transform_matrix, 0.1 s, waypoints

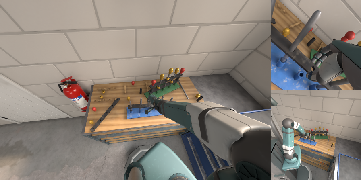R 261 415 137, 0 4 -100, 49 87 4, 24, tips 15 25 124, 24 65 125, 6 65 126. Base. Head 53 54. Camera -16 232 763, 35 47 -81, 80 -60 0
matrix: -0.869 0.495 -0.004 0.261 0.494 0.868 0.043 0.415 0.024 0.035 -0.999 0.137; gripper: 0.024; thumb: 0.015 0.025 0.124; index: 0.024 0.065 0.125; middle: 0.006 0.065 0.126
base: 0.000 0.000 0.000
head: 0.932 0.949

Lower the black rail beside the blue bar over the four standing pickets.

matrix: -0.874 0.485 0.007 0.261 0.485 0.874 0.041 0.415 0.014 0.039 -0.999 0.117; gripper: 0.009; thumb: 0.017 0.048 0.117; index: 0.022 0.052 0.121; middle: 0.006 0.055 0.122
head: 0.927 0.948
